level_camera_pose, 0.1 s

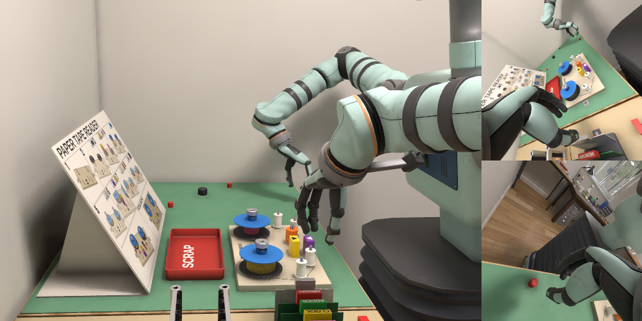R 168 376 1236, -1 100 -2, 86 0 -51, 23, tips 13 21 104, 20 57 105, 5 58 105. L 125 266 644, 0 100 0, 42 0 -91, 33, tips 13 -17 104, 18 -62 105, 3 -62 105. Base. Camera 438, 1 25 97, 100 -3 0
R542594559499600498586500449023t500500500i500500500m500500500 L531566411500600500542500409033t500500500i500500500m500500500 B500500500

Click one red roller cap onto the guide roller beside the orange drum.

R543595563500600499591500458023t500501500 L531567411500600500542500409033
